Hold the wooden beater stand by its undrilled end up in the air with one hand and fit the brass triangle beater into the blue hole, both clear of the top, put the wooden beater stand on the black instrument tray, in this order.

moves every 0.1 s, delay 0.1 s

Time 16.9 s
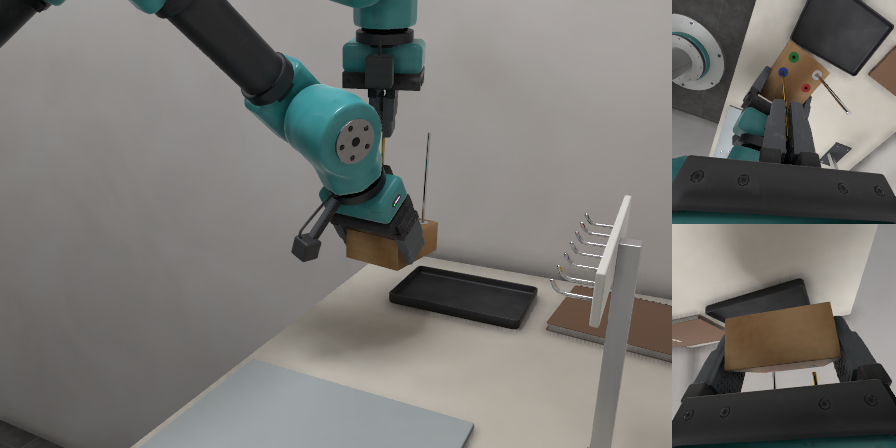C518 R514572445533584544420500560080 L515535453502599512598501479003

hold
L501501500
L501503501
L500504501
L500503500
L500503500
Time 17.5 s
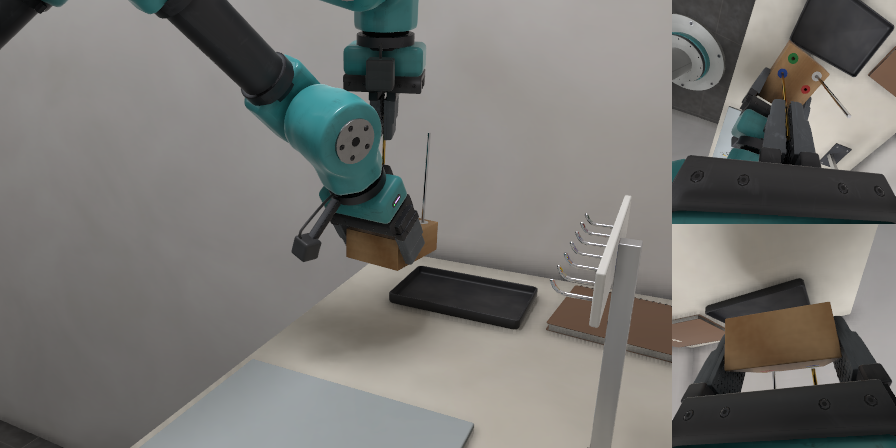C518 R514572445533584544420500560080 L515536453502599512598501479003

L500503500
L500504500
L500505500
L500505500
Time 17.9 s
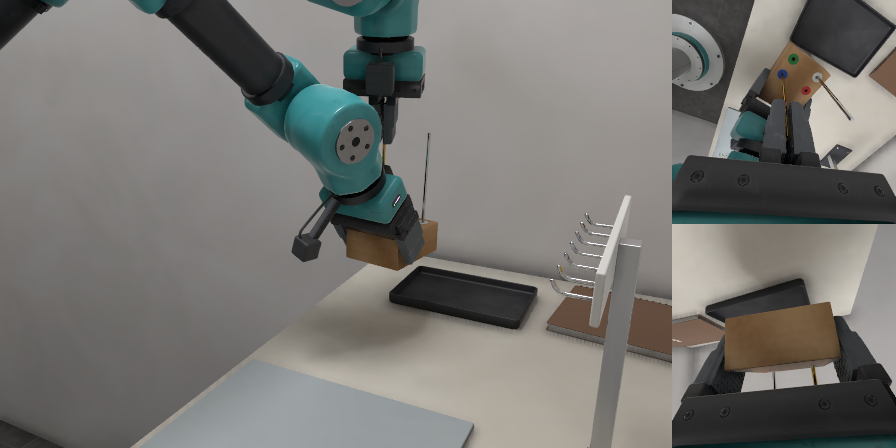C518 R514572445533584544420500560080 L515538453502599512598501479003

L500505500
L500506500
L500506500
L500506500
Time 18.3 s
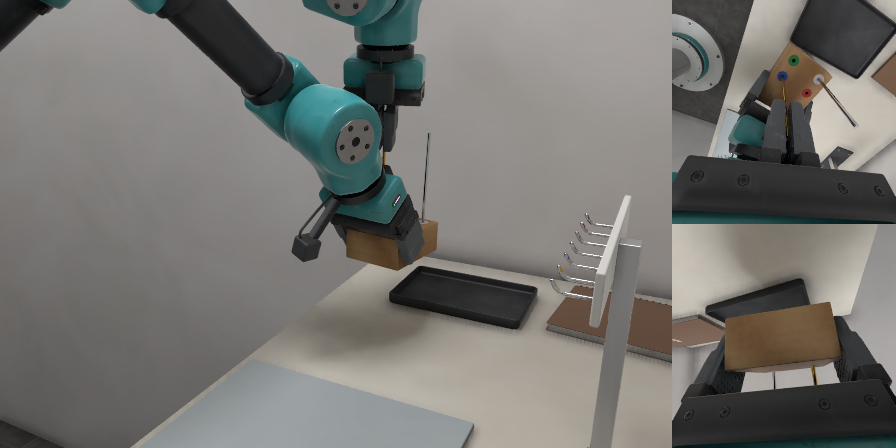C518 R514572445533584544420500560080 L515540453502599512598501479003

L500505500
L500505500
L500505500
L500506500
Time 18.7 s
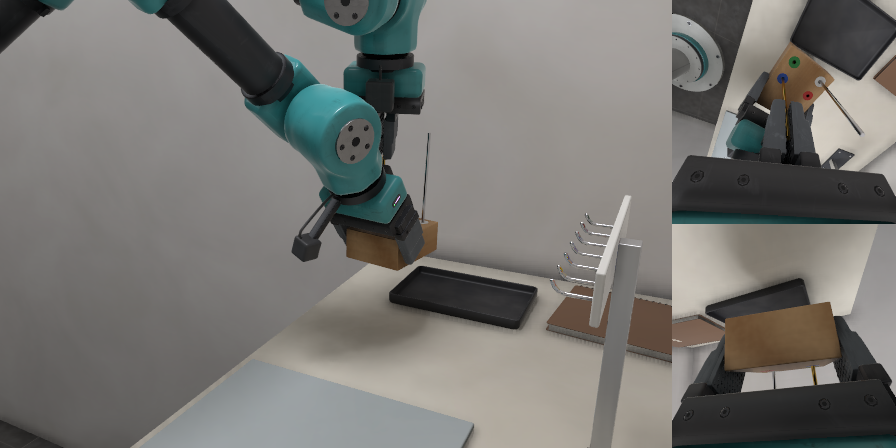C518 R514572445533584543420500560080 L515542453502599512598501479003

L500505500
L500504500
hold
hold
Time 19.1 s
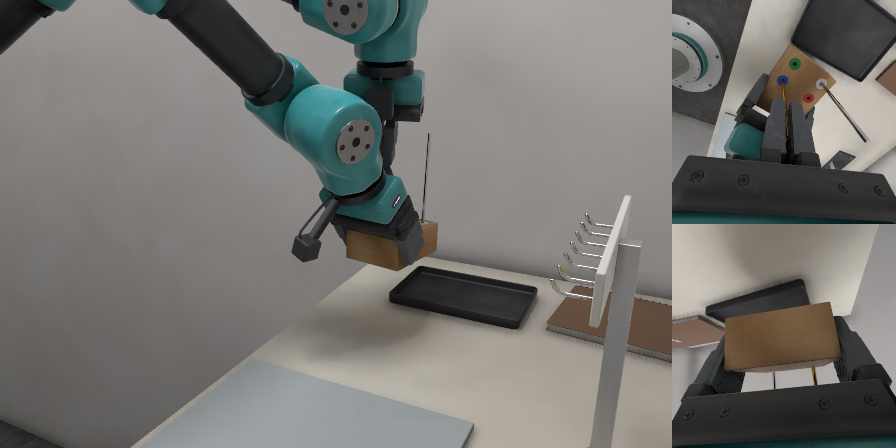C518 R514572445533584543420500560080 L515544453502599512598501479003

hold
L500501500500500500519
hold
hold
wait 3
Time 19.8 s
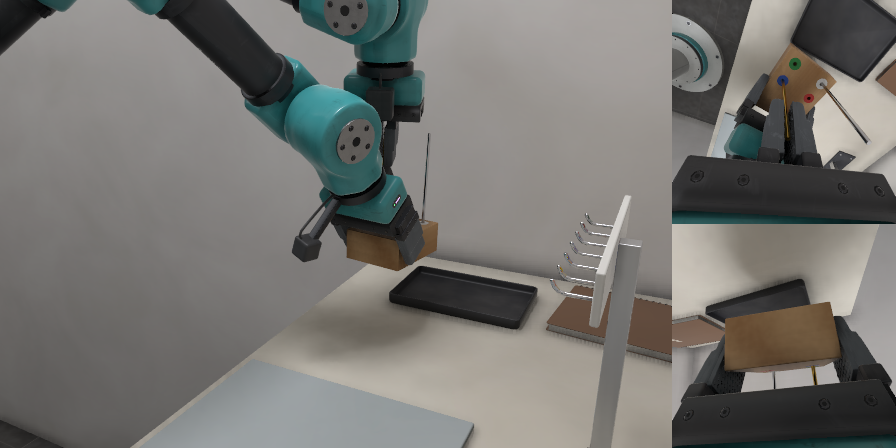C518 R515572445533584543420500560080 L515545453502599512598501479010

hold
hold
L500497500
L500491500
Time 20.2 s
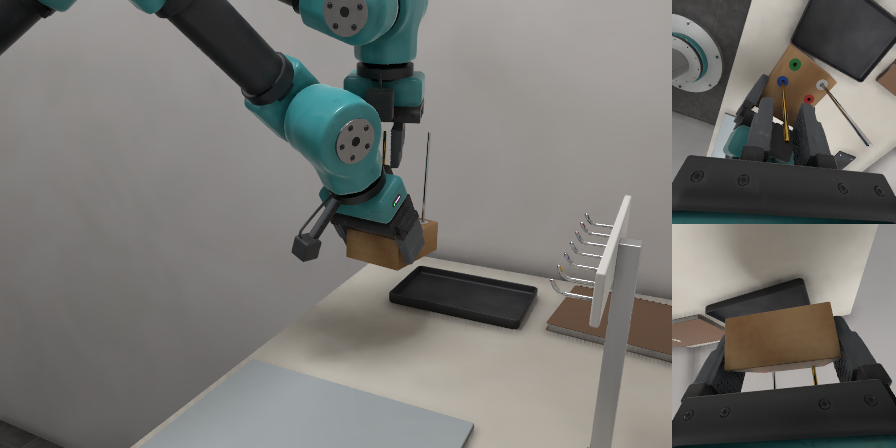C518 R514572445533584544420500560080 L515544453502599512598501479022

R500500500 L500482500
R501500501 L500474501
R506501503 L498470504500499500500
R513504506500498500500 L495472508500498500500
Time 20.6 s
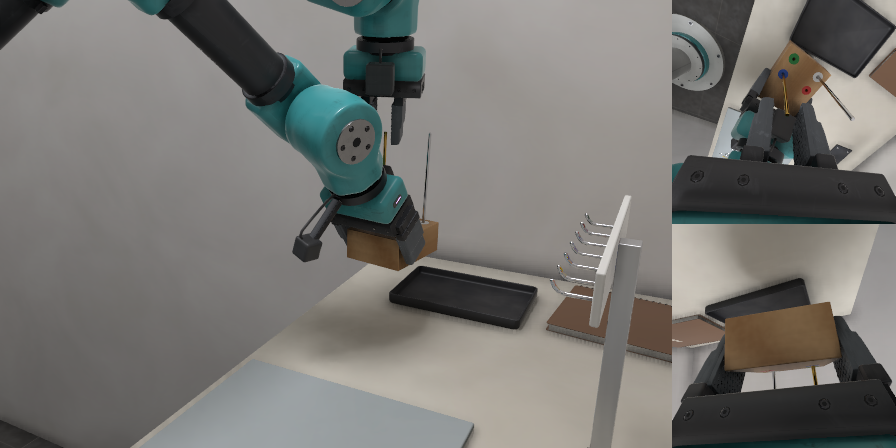C518 R515572446533584544420500560080 L515536453502599512598501479022

R522508510500497500500 L492476513500497500504
R531511514500496500500 L488483518500495500500
R536512517500495500500 L485489522500494500518
R536513517501495500500 L484493523500494500500
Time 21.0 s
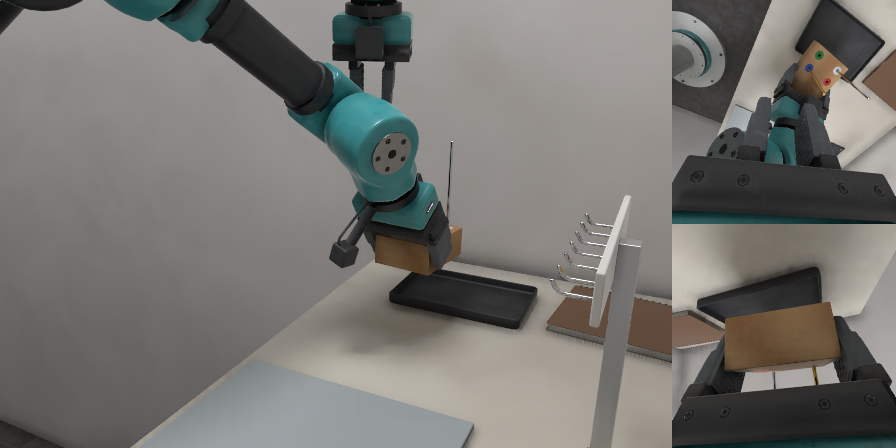C518 R526576451530584545417500556080 L511527460501599512599501485030

R535514517501495499500 L484497524499494500531
R531515514501495499500 L484499523499495500500
R525518512500496500500 L483500524500494500534
R518521508500498500500 L484500523500494500500
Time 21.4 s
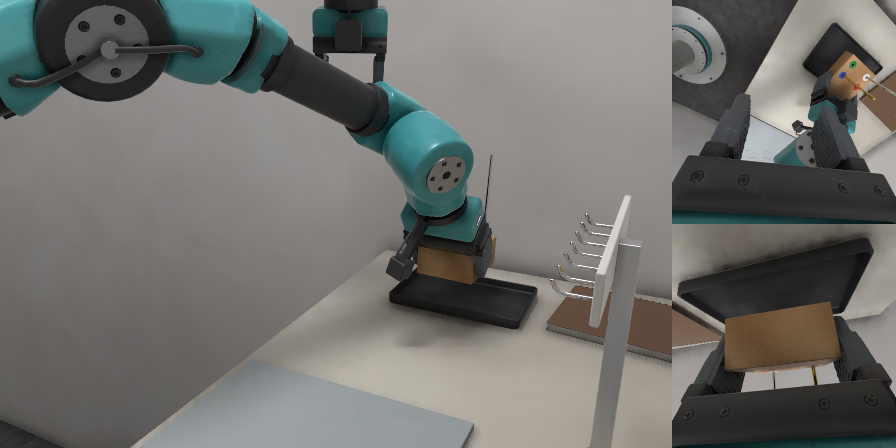C518 R541583457526584547413499550080 L504525470501599511600500493065

R512518506501499499500 L487499519500495500524
R507513503501499499500 L491499513500497500500
R504507501 L495500508
L498500503500499500500
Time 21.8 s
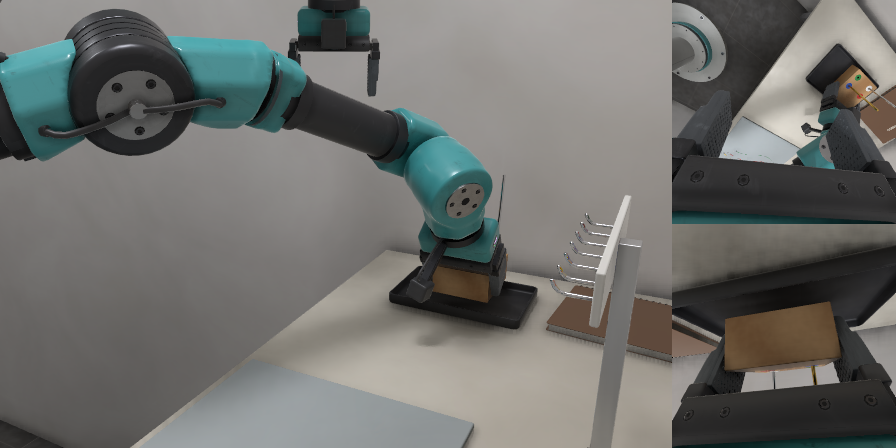C518 R545590459526584548412499548080 L499525478500599511600500500094

R500500500
hold
L500500500
hold
R498501502
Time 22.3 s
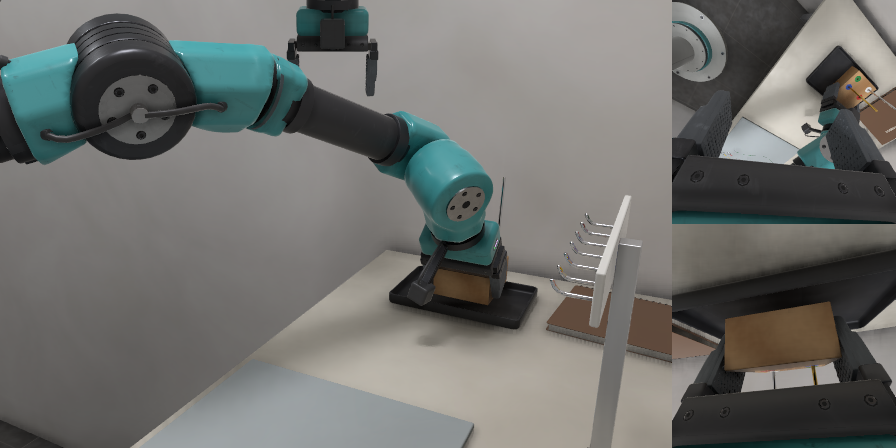C518 R546590459526584548412500548080 L499525478500599511600500500094

R497502503499500500500
R496502503
R497502503
R498502503
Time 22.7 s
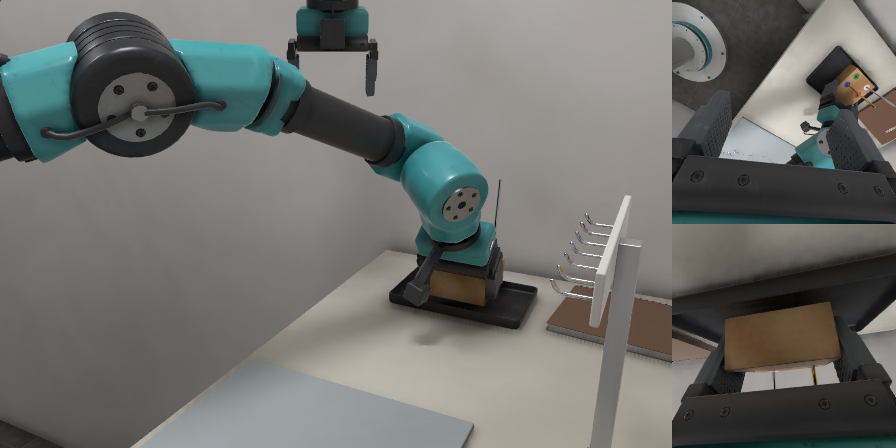C518 R544591460526584547412500548080 L499525478500599511600500500094

R498504502
R499504500
R500505500
R500505500
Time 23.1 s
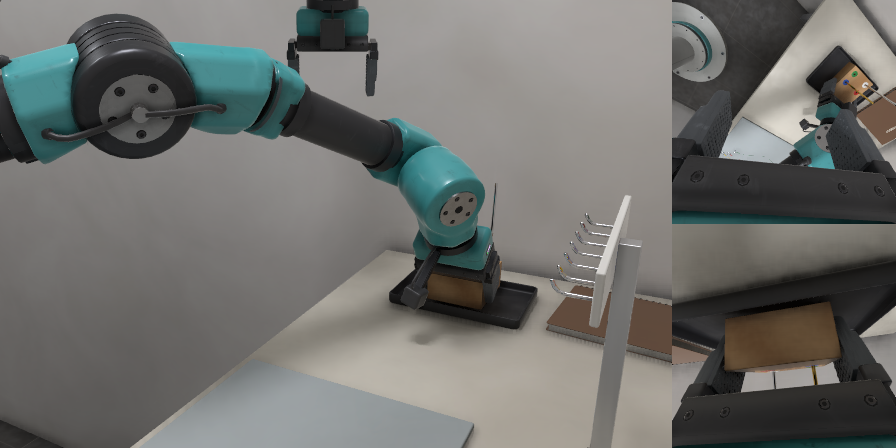C518 R544594461526584547412500548080 L499525478500599511600500500094

R500505500
R500503500
R500499500
hold
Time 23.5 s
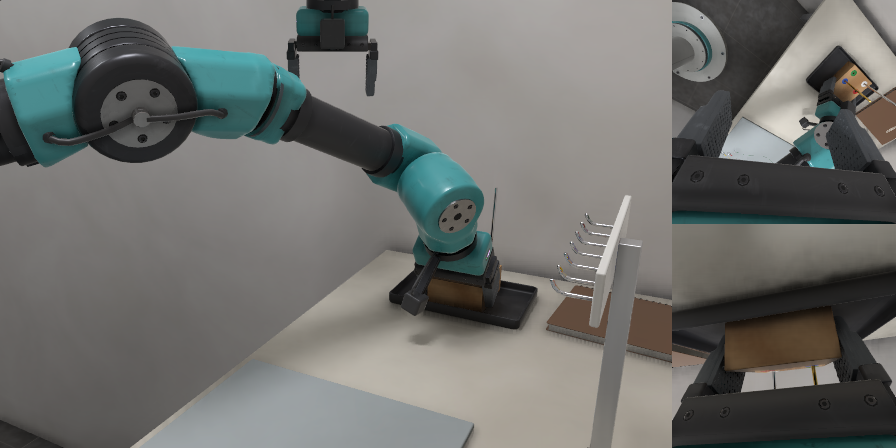C518 R544595461526584548412500548080 L499525478500599511600500500094

hold
hold
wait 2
R500500500500500500510
R500500500500500500509
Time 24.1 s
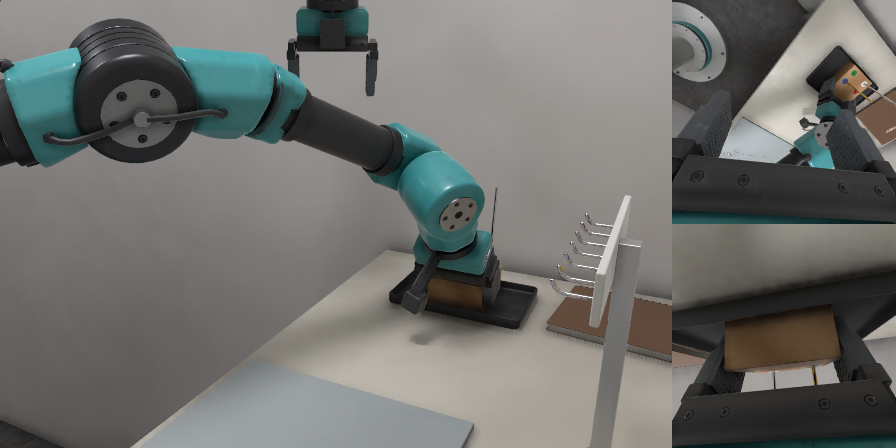C518 R544595461526584547412500548080 L499525478500599511600500500094

hold
hold
hold
R498496497
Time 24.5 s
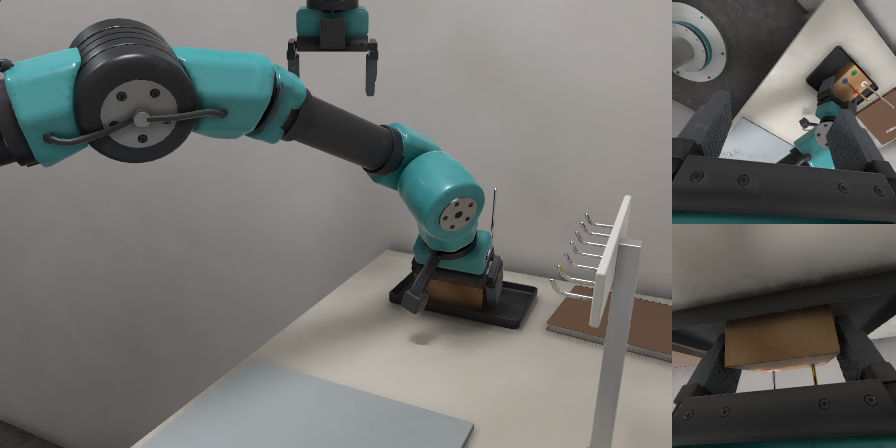C518 R544595461526584547412500548089 L499525478500599511600500500094

R496490494
R495479489
R493470485500500500504
R491461483
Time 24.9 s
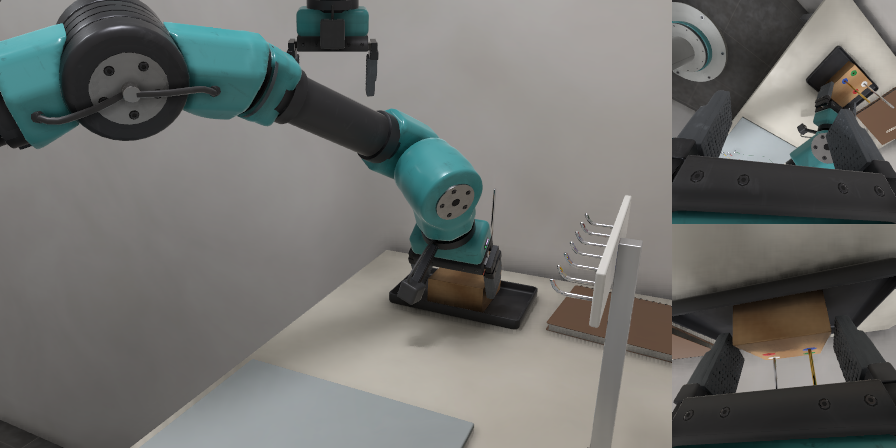C518 R541586457526584547412500548092 L499525478500599511600500500094

R491456484
R493460487
R495471491
R497484495
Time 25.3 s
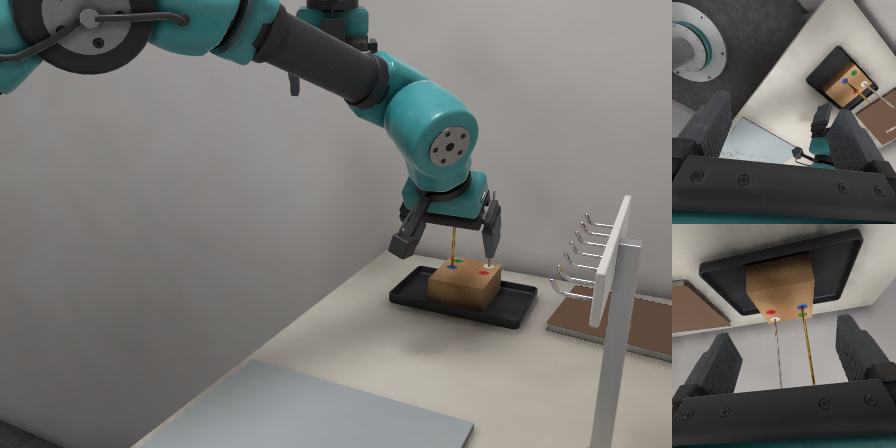C518 R538571451526584547412500548093 L499525478500599511600500500094

R499493498
hold
hold
hold
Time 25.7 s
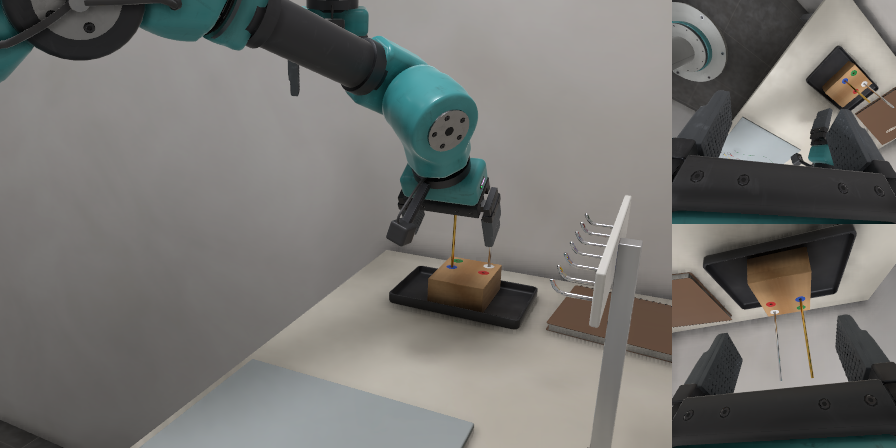C518 R538568451526584547412500548093 L499525478500599511600500500094

hold
hold
hold
hold
